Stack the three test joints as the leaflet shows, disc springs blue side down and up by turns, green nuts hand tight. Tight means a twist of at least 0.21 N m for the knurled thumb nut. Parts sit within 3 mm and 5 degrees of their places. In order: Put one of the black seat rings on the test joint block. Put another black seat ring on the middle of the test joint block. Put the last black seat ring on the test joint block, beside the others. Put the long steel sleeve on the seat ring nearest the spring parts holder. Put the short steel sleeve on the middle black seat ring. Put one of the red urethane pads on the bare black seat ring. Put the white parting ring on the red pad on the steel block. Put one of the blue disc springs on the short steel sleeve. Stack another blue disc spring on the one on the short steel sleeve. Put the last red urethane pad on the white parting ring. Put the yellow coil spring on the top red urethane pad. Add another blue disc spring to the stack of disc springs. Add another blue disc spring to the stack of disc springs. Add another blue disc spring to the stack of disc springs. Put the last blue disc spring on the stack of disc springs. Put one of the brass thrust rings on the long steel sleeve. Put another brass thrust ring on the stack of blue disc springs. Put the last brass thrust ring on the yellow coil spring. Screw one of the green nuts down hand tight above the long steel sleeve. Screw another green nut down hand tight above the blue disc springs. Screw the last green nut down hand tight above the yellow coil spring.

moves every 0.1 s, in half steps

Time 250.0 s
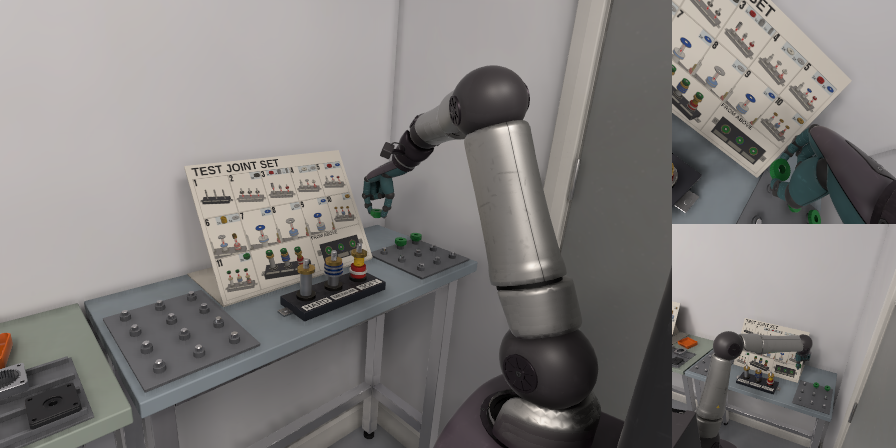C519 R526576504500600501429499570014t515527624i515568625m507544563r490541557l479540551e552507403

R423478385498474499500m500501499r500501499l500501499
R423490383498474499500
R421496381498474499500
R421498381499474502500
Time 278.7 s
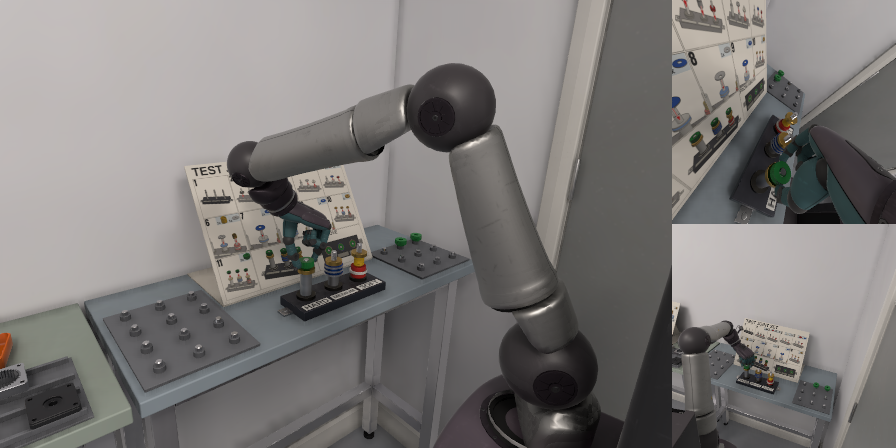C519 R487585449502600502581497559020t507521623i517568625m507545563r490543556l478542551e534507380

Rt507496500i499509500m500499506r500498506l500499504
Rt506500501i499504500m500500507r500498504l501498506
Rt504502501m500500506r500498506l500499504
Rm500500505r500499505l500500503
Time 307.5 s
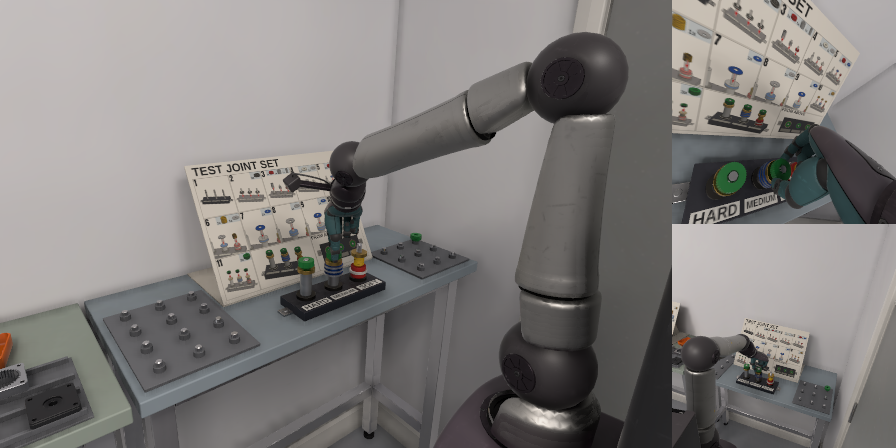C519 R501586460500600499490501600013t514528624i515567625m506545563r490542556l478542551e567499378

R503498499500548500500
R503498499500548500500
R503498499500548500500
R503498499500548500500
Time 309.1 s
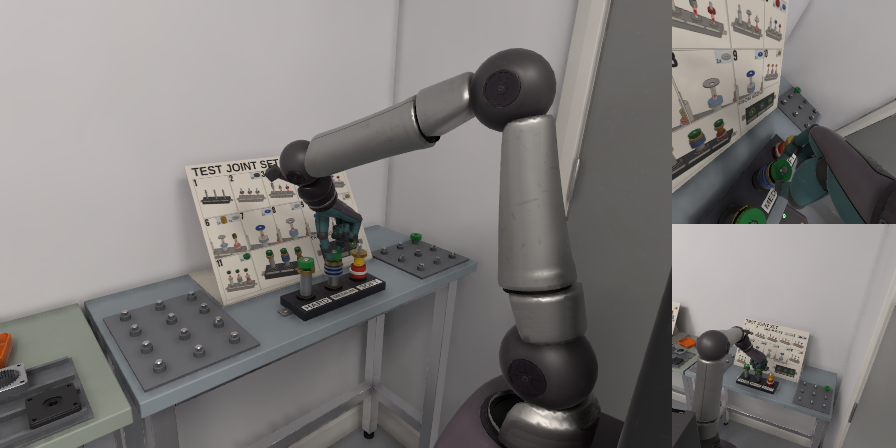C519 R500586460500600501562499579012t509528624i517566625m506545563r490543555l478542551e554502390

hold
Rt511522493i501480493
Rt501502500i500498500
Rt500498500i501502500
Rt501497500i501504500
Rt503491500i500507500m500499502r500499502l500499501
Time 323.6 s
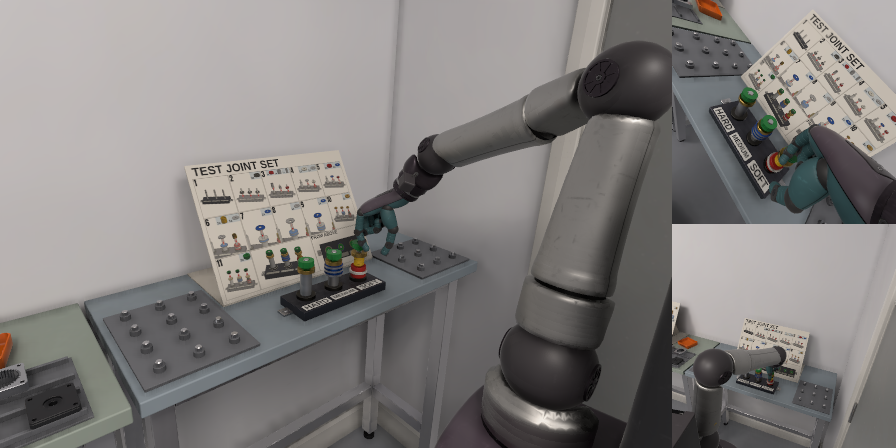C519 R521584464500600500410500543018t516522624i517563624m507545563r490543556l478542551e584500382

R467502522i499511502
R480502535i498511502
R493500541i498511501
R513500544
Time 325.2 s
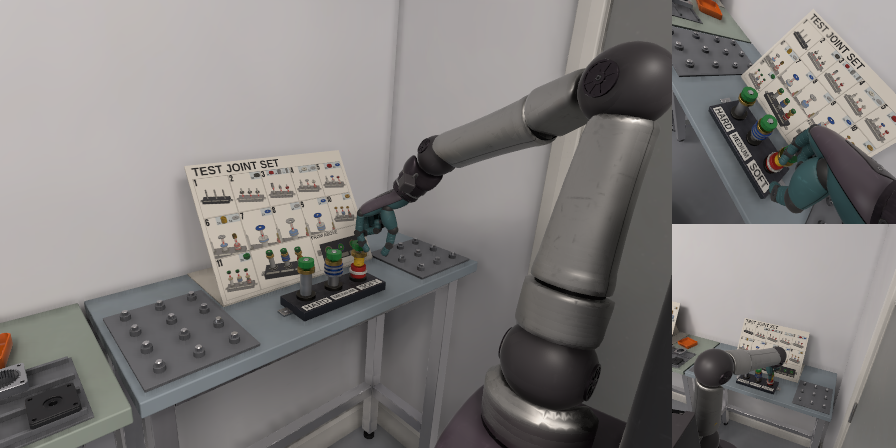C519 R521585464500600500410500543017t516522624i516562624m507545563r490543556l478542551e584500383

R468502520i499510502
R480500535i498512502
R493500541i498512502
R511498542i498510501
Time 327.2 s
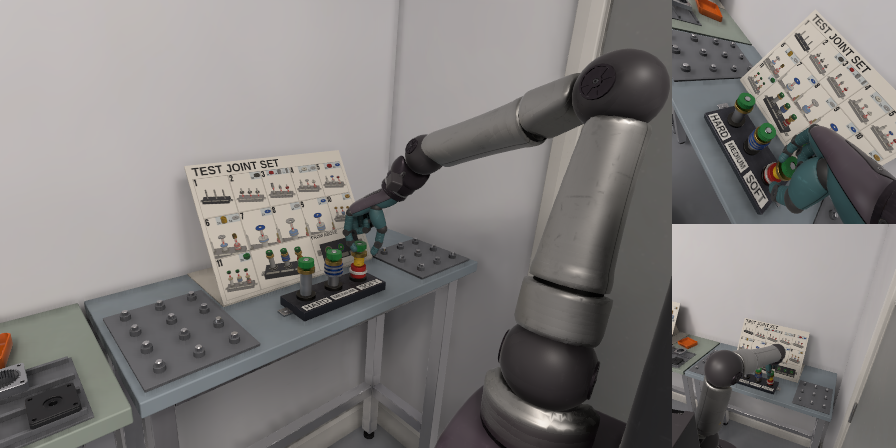C519 R516585466500600499409501542019t516522624i518566625m507545563r490543556l478542551e586502389

hold
R504500509i498501499
Ri498498499
Ri499496499
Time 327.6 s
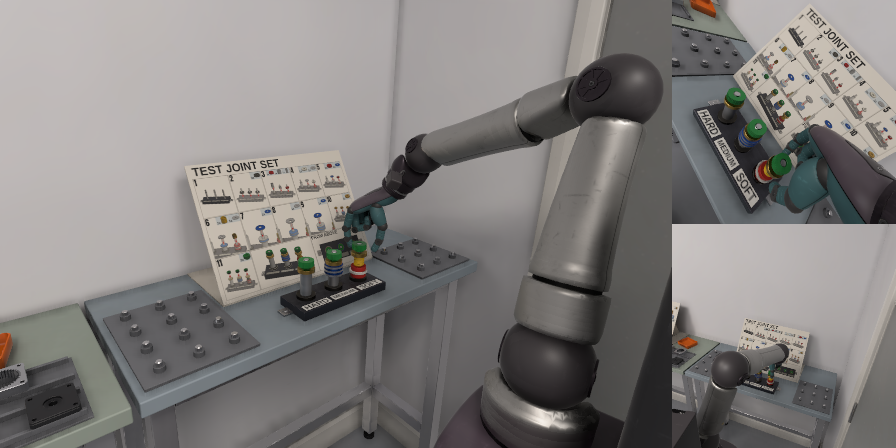C519 R517585470500600499410500543025t516522624i514578626m507545563r490543556l478542551e587503392

Ri500495500
Ri500495500
R503498499i500494500
R512498507i501494499
R522498514i501493499
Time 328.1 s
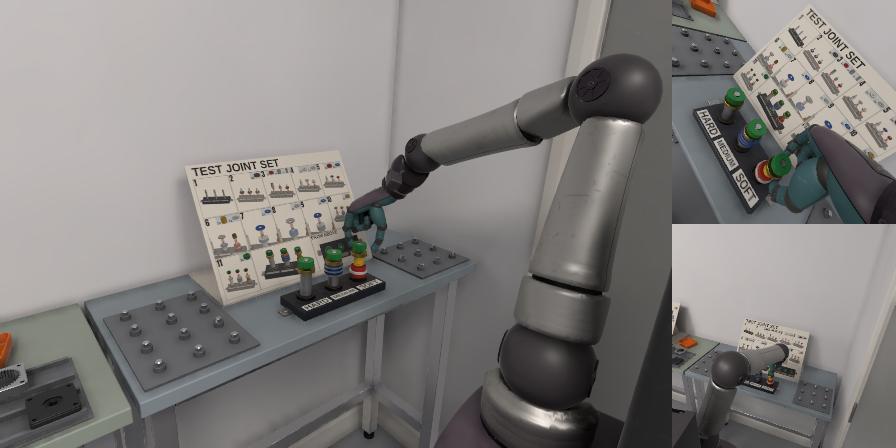C519 R517585471500600500410500543024t516522624i514577626m507545563r490543556l478542551e587503392

R534498514i501492499
R541498507i501490499
R541498491i502489499
R535500475i502488499
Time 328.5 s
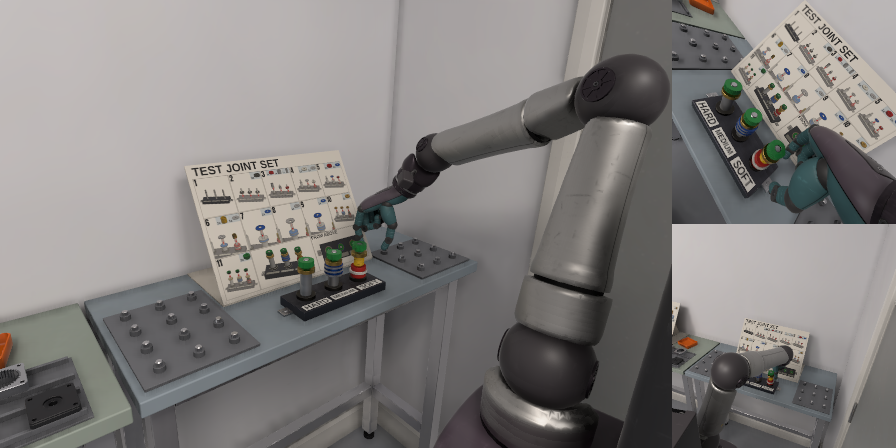C519 R524585472500600500410500543023t516522624i514573625m507545563r490543556l478542551e589503391

R521500463
R505500458i502493499
R490500460
R478500467i501502500
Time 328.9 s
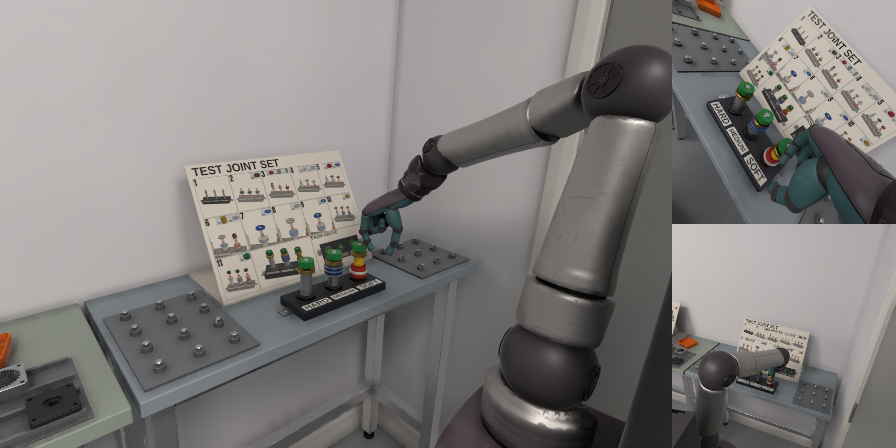C519 R524585466500600500410500543018t516522624i516563624m507545563r490543556l478542551e587501384

R470500481i500504500e475494487
R465500492i500506501
R464500508i500507501
R470500521i499510502
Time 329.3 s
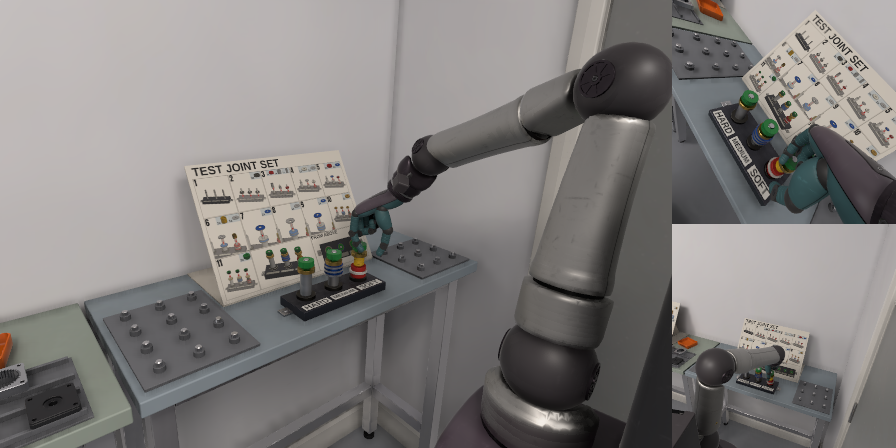C519 R519585464500600500410501543018t516522624i517564624m507545563r490543556l478542551e584500383

R481500533i499511502
R495500542i498511501
R513498544i498511501
R528500539
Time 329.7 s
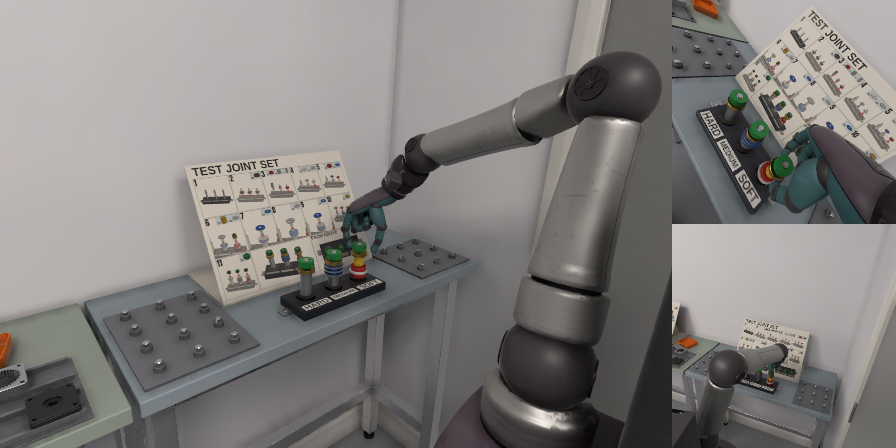C519 R517585469500600499409501542025t516522624i516578625m507545563r490543556l478542551e586502391

R535498522i498499500
R541500507i498496500
R539500491i499493500
R531500477i500492500
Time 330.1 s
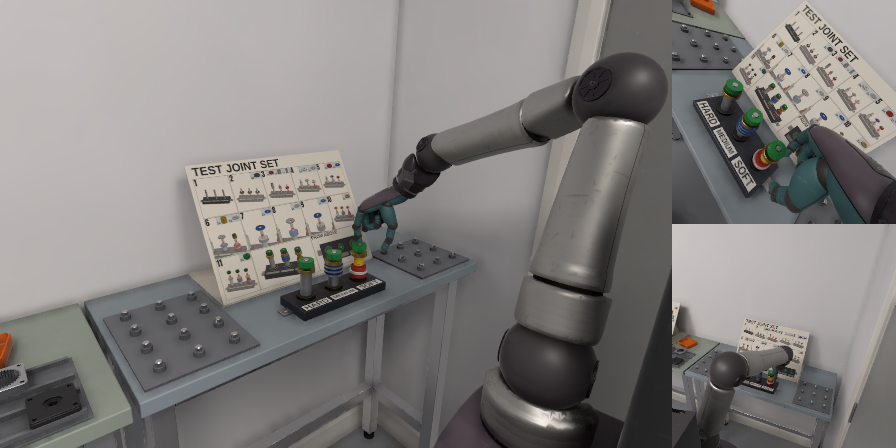C519 R524585472500600500410500543026t516522624i513580626m507545563r490543556l478542551e588502390

R520500465i502490500
R506500457i502489499
R488500455i502488499
R474500462
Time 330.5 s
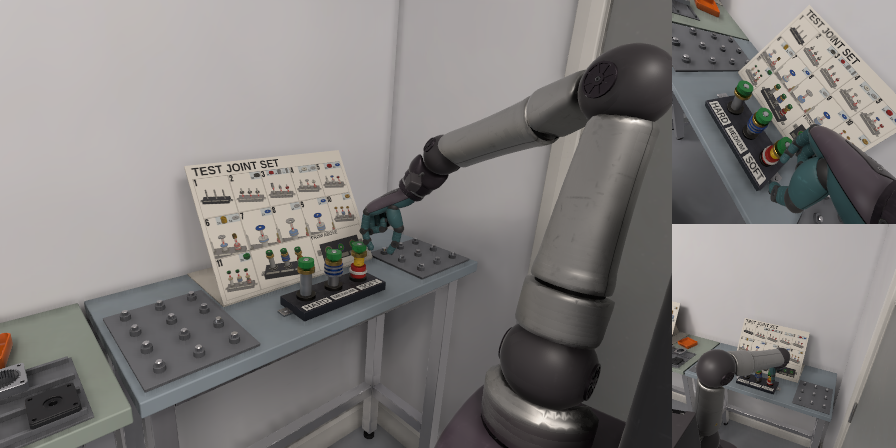C519 R525585466500600500410500544019t516522624i515565624m507545563r490543556l478542551e585500383

R465502478i501500500
R462500493i501503500
R464500508i500506501
R470500521i500509501
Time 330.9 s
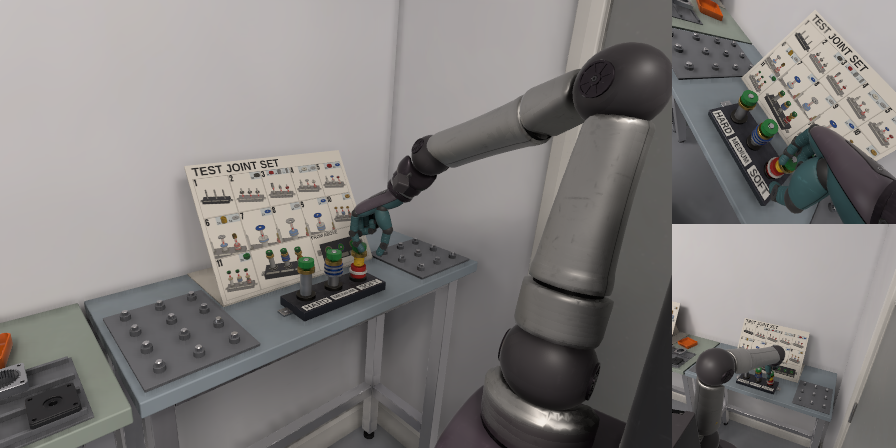C519 R519585464500600499410501543017t516522624i517562624m507545563r490543556l478542551e583500384

R481500533i499511502
R495500542i498512502
R513498544i498513502
R524500541i498508501
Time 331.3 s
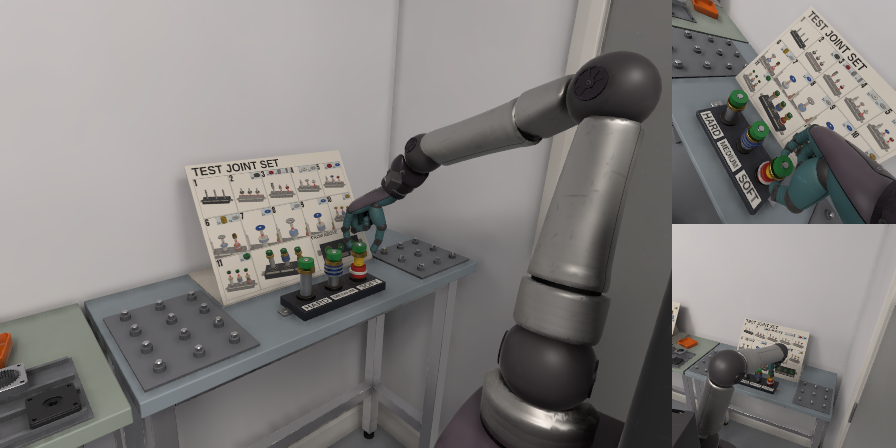C519 R517585469500600499409501542024t516522624i516577626m507545563r490543556l478542551e586502391

R504502519i498500500
R482502503i498496500
R474502493i499495499
R483500494t500499500m500499505r500499502l500499501
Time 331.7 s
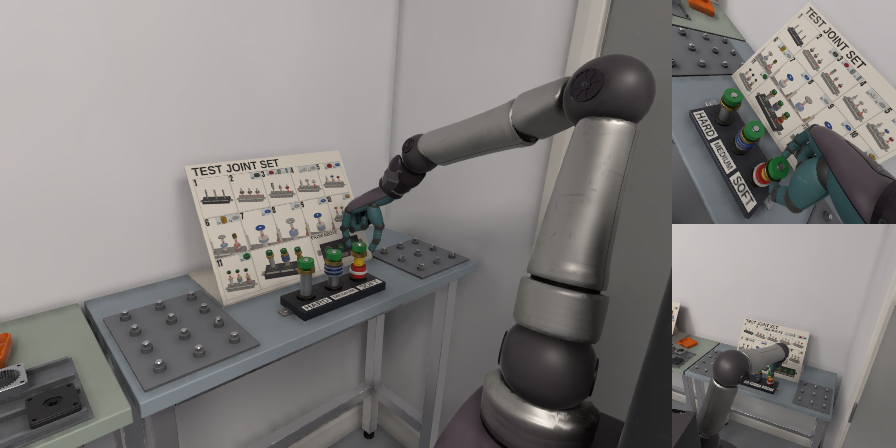C519 R515585472500600499410501543023t516522624i514575625m507545563r490543556l478542551e586503393

Rt500499501i501498500m500498507r500498506l501498505
Rm500498507r500499504l500499504
Rm500500506r500499503l501499506
Rm500501504r500498504
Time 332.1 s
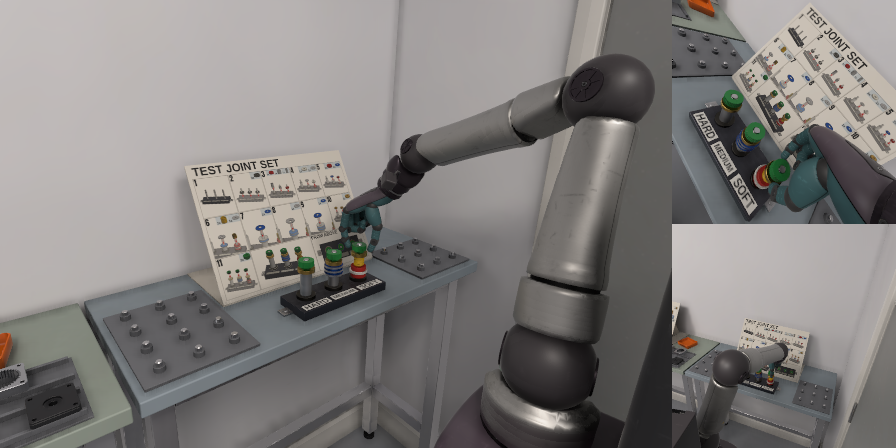C519 R515586471500600500410500543023t516520625i515574626m507543571r490541561l478540555e586503393

Rt500505500i500494500m500501503r500499505l501499504
Rr500500504
Rt500505500i500494500
Rt499505500i500493500
Rt500506498i501492498
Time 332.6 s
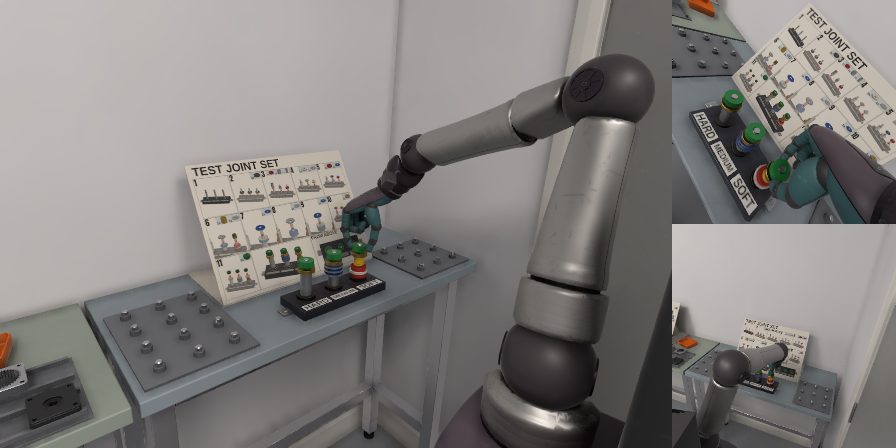C519 R515585471500600500410500543017t516525625i515569626m507544574r490540566l479539559e586503393

Rt501520494i503478493m500500498r500500498l500500498
Rt504533487i506467485m500500497r500500497
Rt504536485i506464483m500500497l501500497
R503498499500508500500t504537484i507464482m500500497r500500497
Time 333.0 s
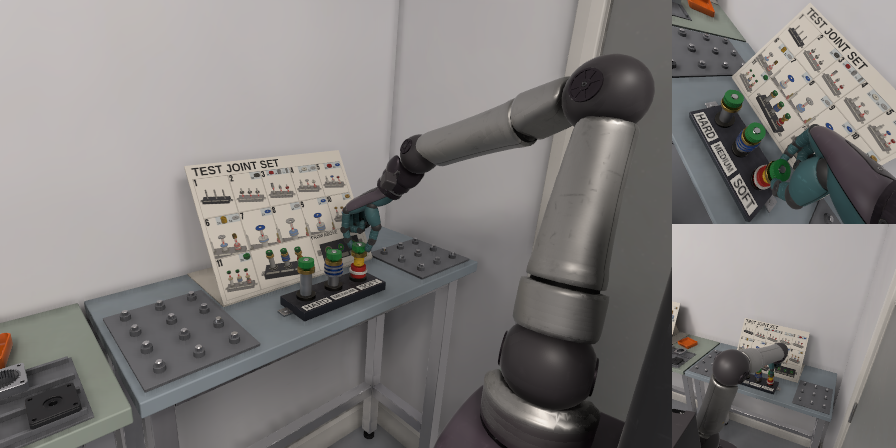C519 R515586471500600499410500543013t515527624i515566625m507544571r490540563l479539557e586503393

R503498499500524500500i507464483m500500497r500500497l501501497
R501498498500538500500m500500497
R501498498500544500500m500500497r500500497l500500498
R501498498501546498500m500500497l500500498
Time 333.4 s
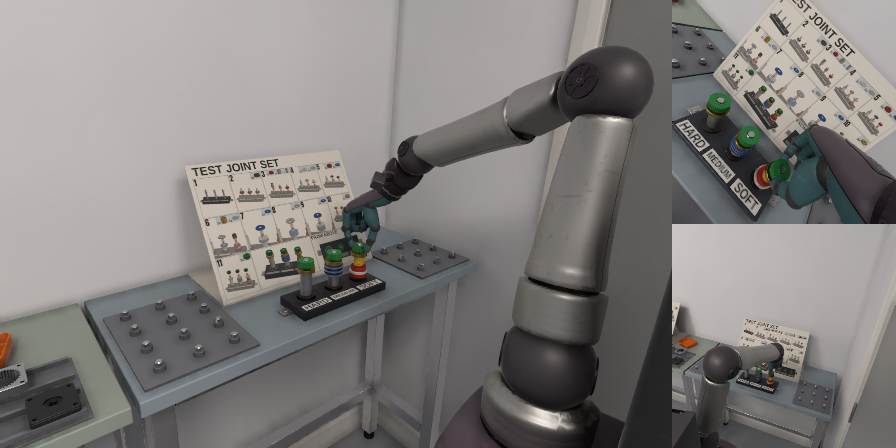C519 R515586471500600499420501561013t515527624i515566625m507544567r490540560l479540554e581501388

R501498498501548498500m500500497r500501497l500500498
R501498498501548498500
R503498499500548500500m500501498l500501499
R503498499502546501500
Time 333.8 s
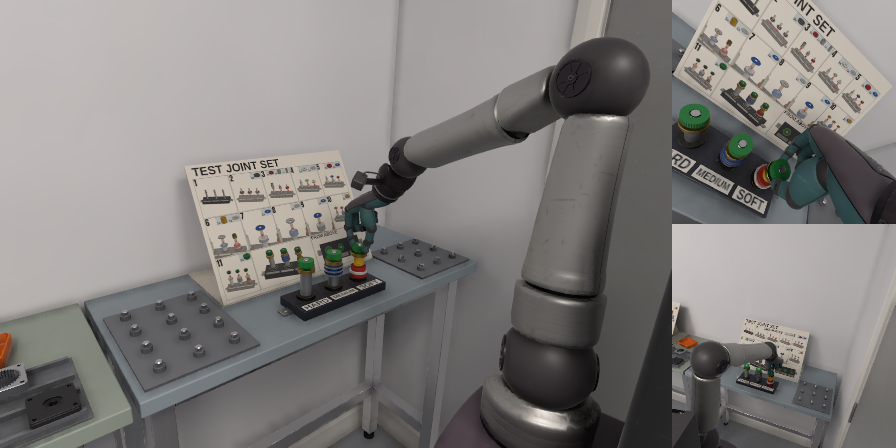C519 R515586471500600499440501580013t515527624i515566625m507544564r490541557l478540552e575499382

R503498499502548501500m500501498r500501499l500501499
R503498499500548500500
R503498499500548500500
R503498499500548500500t505536485r499501499l500501499
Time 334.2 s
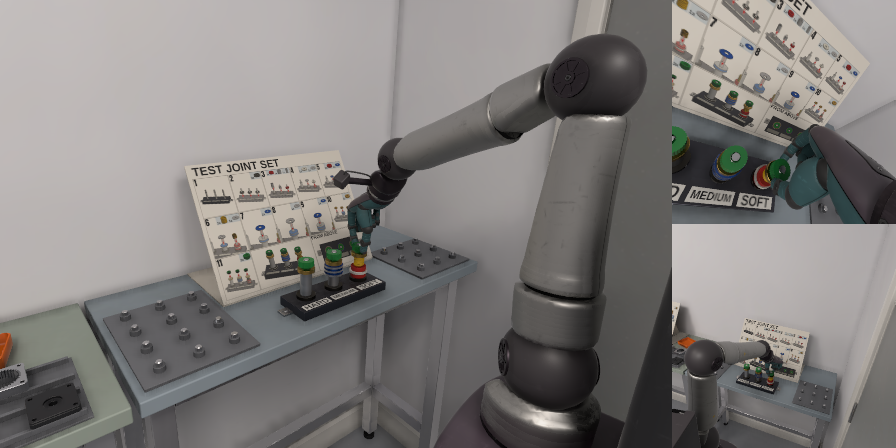C519 R515586471500600499464501593013t515527624i515566625m507545562r490542556l478541551e573499379

R501498498500548500500
R502498501500548500500
R500498500500548500500
R503498499500548500500
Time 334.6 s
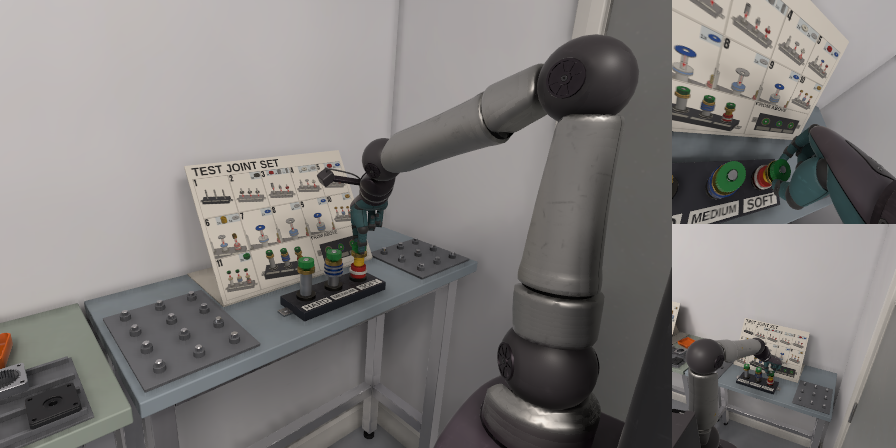C519 R514586471500600499491501600014t512527624i516566625m507545562r490542556l478542551e571499380

R503496499500548500500
R504496500503548499500t510536484r500501500
R504496500501550498500
R504496500500544500500t513537484
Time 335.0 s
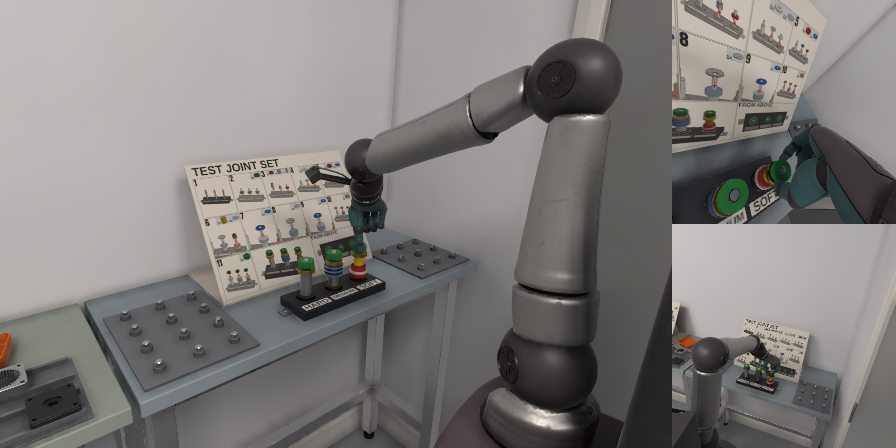C519 R514586471500600500519500598013t510527624i517566625m507545562r490543556l478542551e569499384

R504496500500534500500
R506496499500524500500
R506496499500520500500
R506496499500518500500t515537484
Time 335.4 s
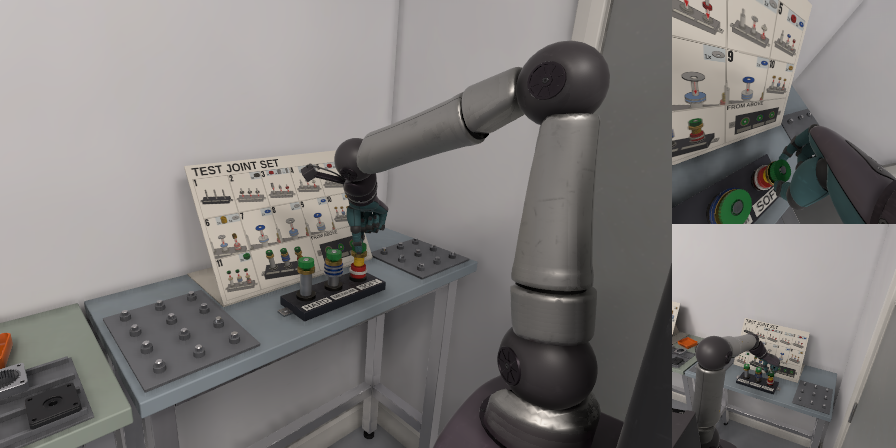C519 R514586471500600500531500595014t509527624i517566626m507545562r490543556l478542551e568500387

R504496498500518500500
R501496498500518500500
R497498501500516500500t513538483i506466484
R497498501499516502500
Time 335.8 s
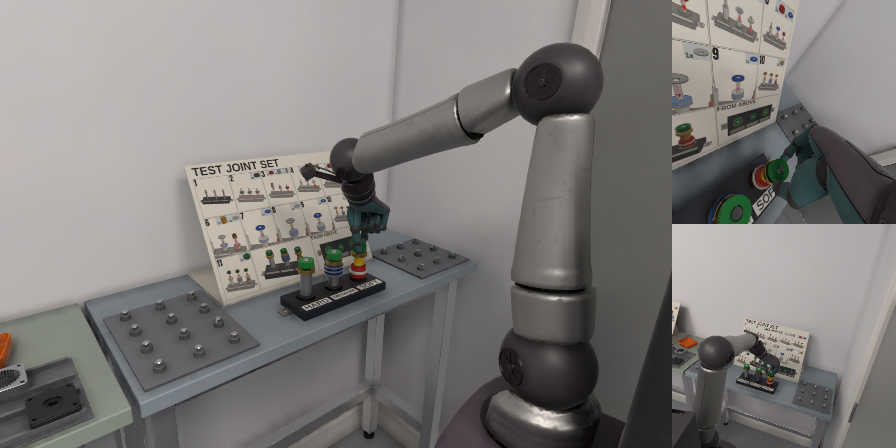C519 R515586471500600500541500591013t512527624i515565625m507545562r490543556l478542551e567500389

R497498501499516502500
R497498501499518502500
R497498501500518500500e496504521
R498498499500522500500t515538483i507467485
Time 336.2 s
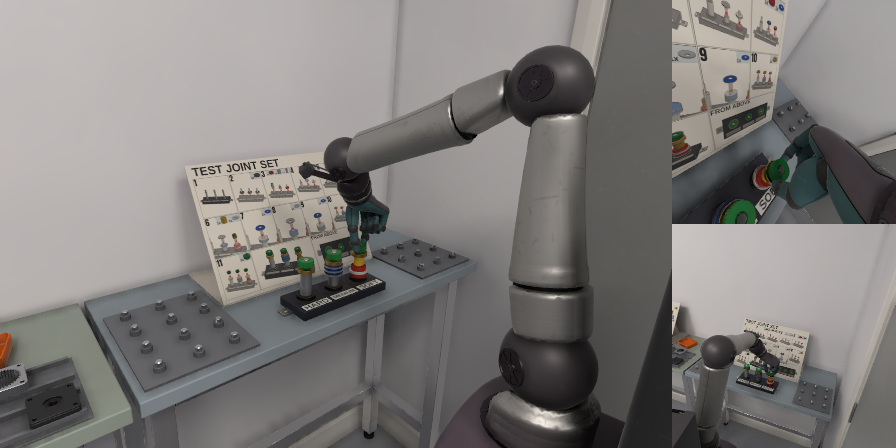C519 R515586471500600500549500587014t513527624i515565625m507545562r490543556l478542551e566501391

R500498500499532502500
R498498499499542502500
R500498500499548502500
R501498498500542500500
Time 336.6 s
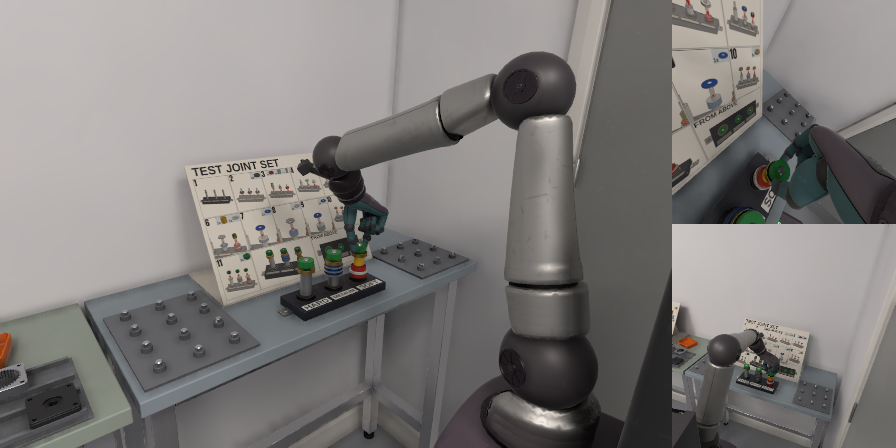C519 R515586471500600500565500576014t514527624i515565625m507545562r490543556l478542551e563502396

R503498499500496500500
hold
hold
hold
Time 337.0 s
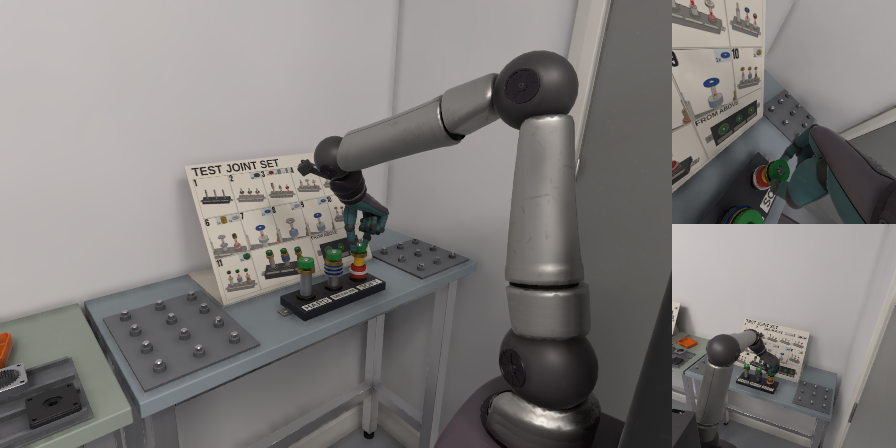C519 R515586471500600500564500577014t515526624i515565625m507545562r490543556l478542551e564502395

hold
R501498498500508500500
R501498498500514500500
hold
hold
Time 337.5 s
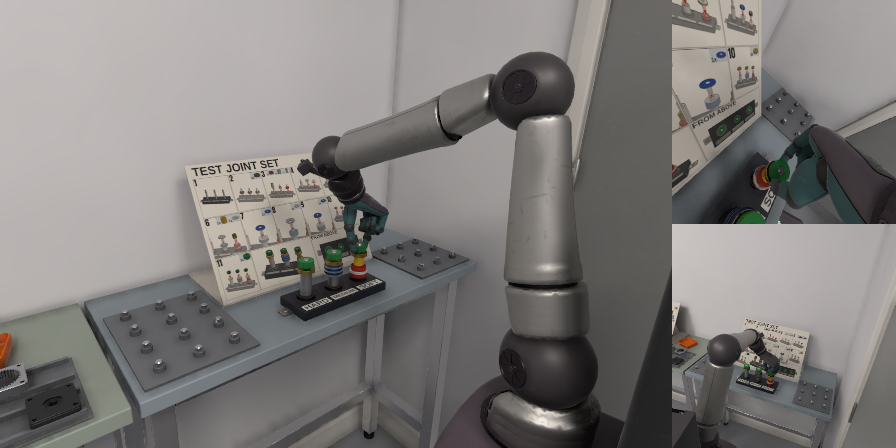C519 R515586471500600500567500574014t515526624i515565625m507545562r490543556l478542551e563503396

R503498499500500500500
hold
hold
hold
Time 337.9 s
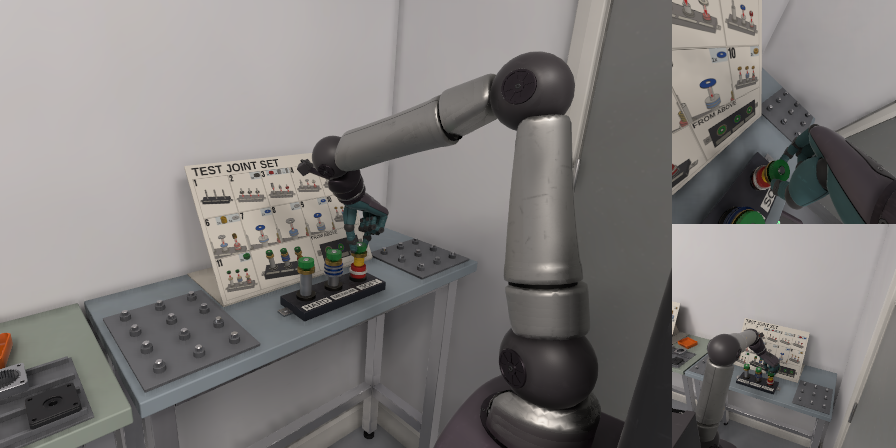C519 R515586471500600500566500575014t515526624i515565625m507545562r490543556l478542551e563502396

hold
Rt511532488i505473489
Rt504513497i501489497
Rt500499500i500501500
Rt500497500i500503500
Rt501496500i500505500
Rt502493500i500508500m500499505r500499502l500499501
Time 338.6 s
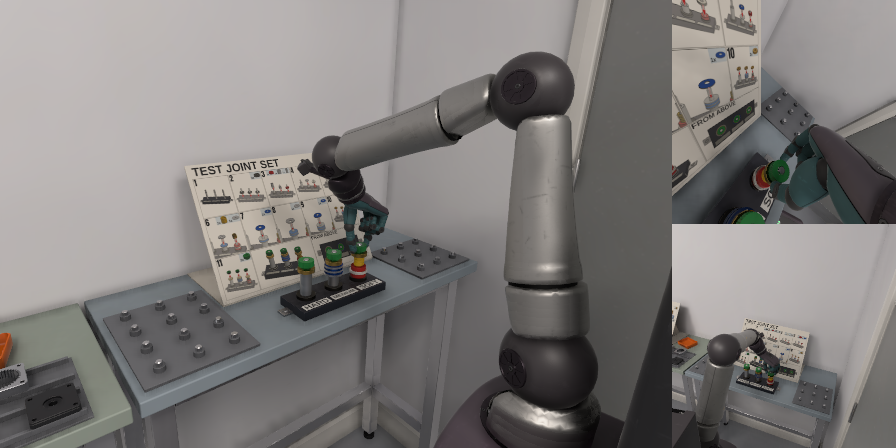C519 R515585471500600500567500574019t514523625i515568625m507545562r490543556l478542551e563502396

R501500498t501495500i500505500m500499506r500498506l501498505
Rt500498500m499500506r500499504l500498504
Rt500501500m499500506r500497504l501498506
Rt500502500m500500505r500498504
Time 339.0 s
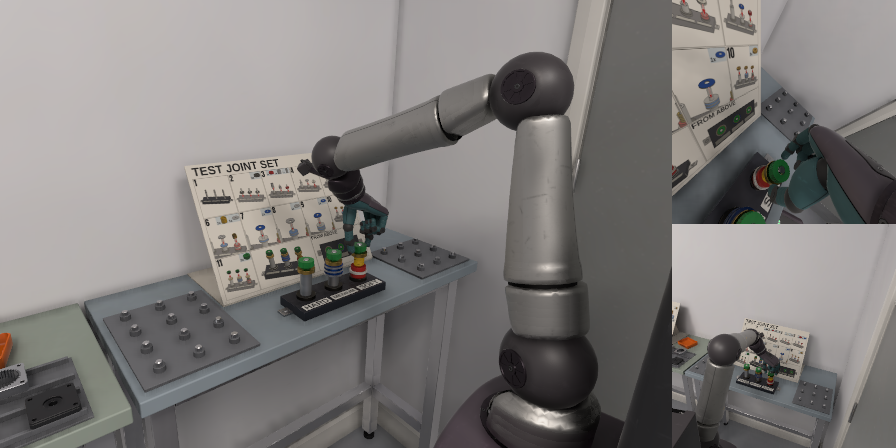C519 R515586471500600500567500574025t515519625i515574625m506544570r490541561l478539555e563503396

Rm500499504l501500504
Rm500500502l501500502
Rr500501502l500500501
Rm500500501
hold
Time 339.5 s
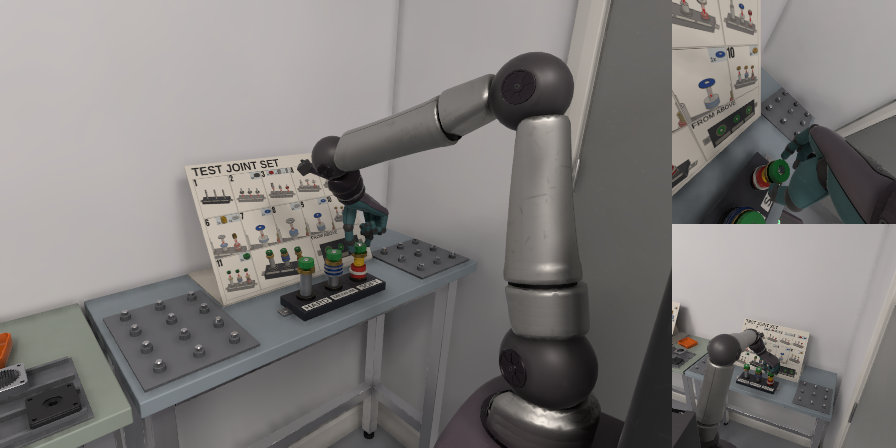C519 R515586471500600500567500574024t515520625i515574625m506543574r490540565l478539559e563503396

R503490499t500489500i500510500
R501476498i500511500
R503456499500494500500
R503442499500480500500i500503500
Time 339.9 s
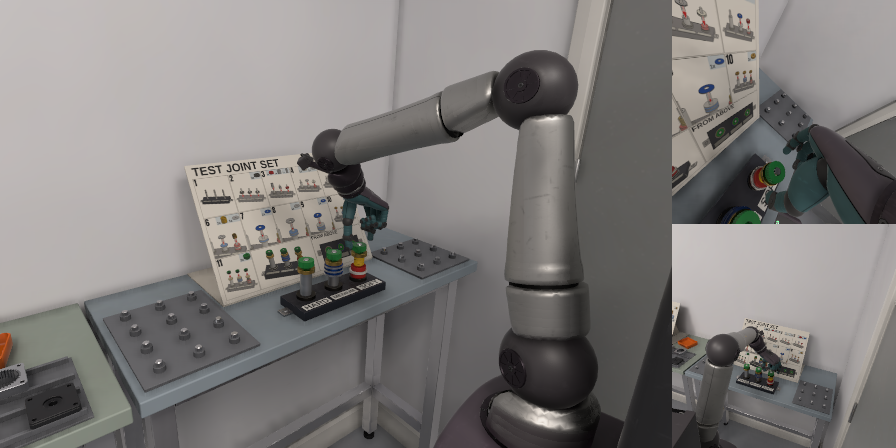C519 R515581471500600500566500575039t515510625i515584625m506543574r490540566l478539559e563502395

R506438499500466500500
R508444495500458500500
R514452492500454500500
R518458490500454500500
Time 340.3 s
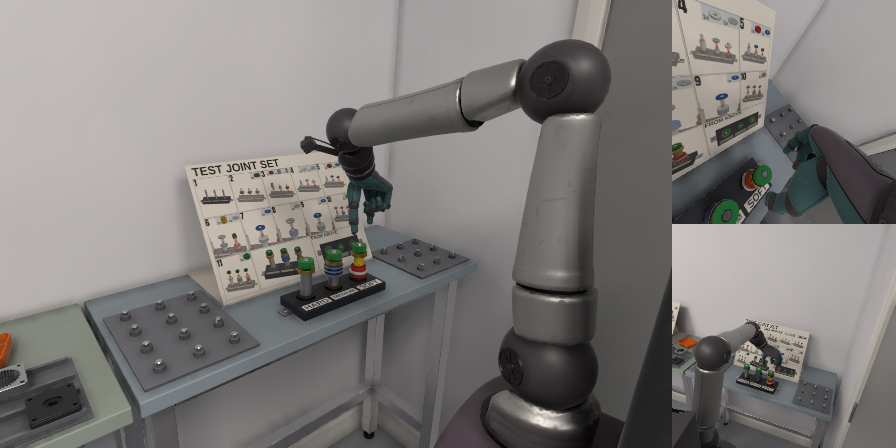C519 R516572471500600500546500589040t515509625i515584625m506543574r490540566l478539559e567500386

R521464490502452501500
R525468487502452501500
R527474487502452501500
R530476486500454500500
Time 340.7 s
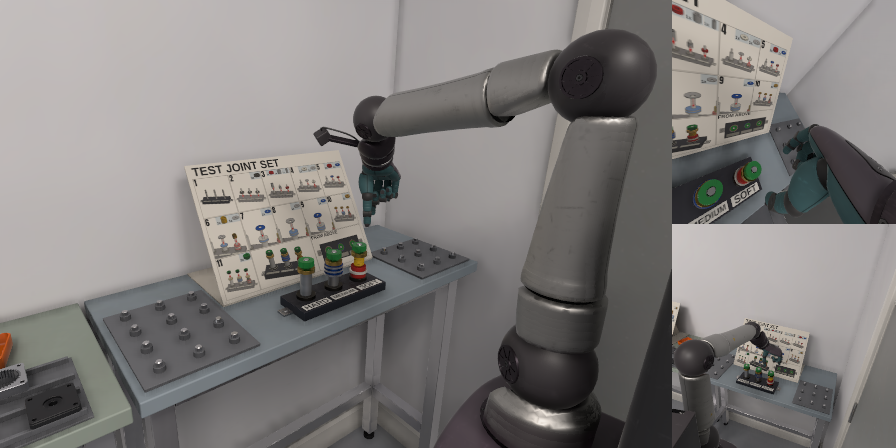C519 R520567468500600500519500598040t515509625i515584625m506543574r490540566l478539559e571498373

R531480484500454500500
R533482485500454500500
R535484482500452500500
R538482481500452500500
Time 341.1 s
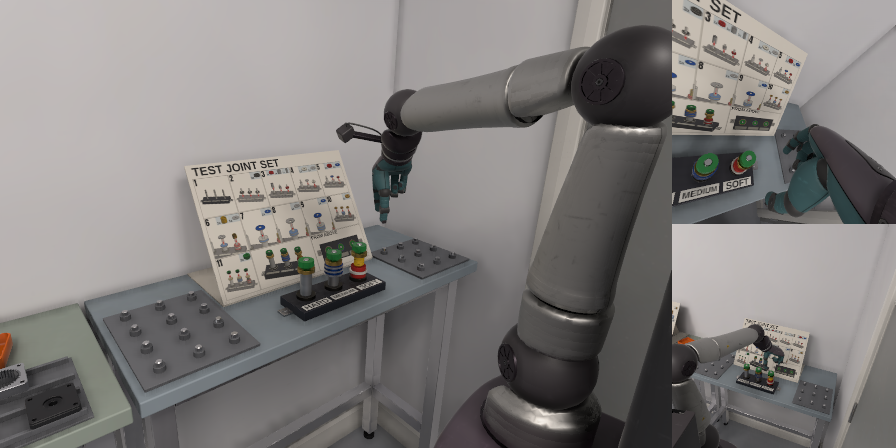C519 R525564466500600500492500600040t515509625i515584625m506543574r490540566l478539559e572499362

R541480481500456500500
R540482482500462500500
R531486484500470500500
R520490491
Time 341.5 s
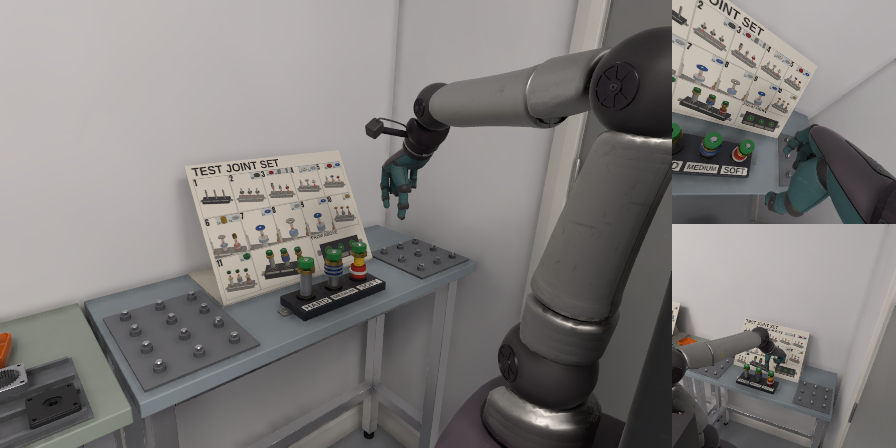C519 R531561463500600500471500596040t515509625i515584625m506543574r490540566l478539559e572499355

hold
hold
hold
hold
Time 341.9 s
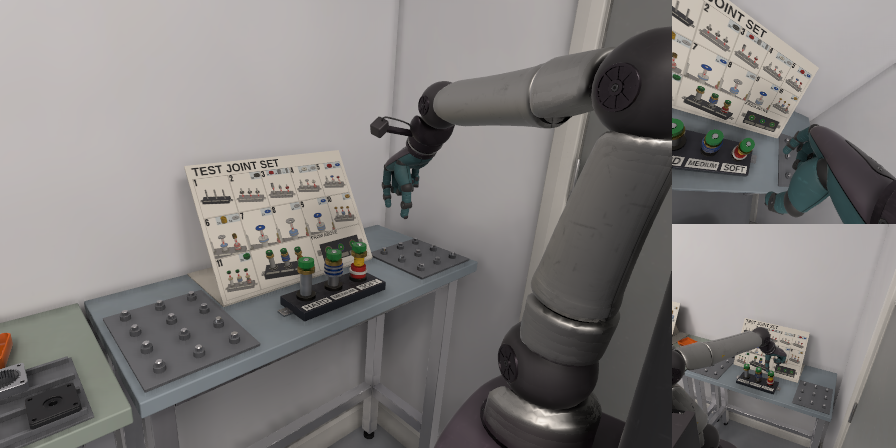C519 R532561463500600500469500595040t515509625i515584625m506543574r490540566l478539559e573500354

hold
hold
hold
hold
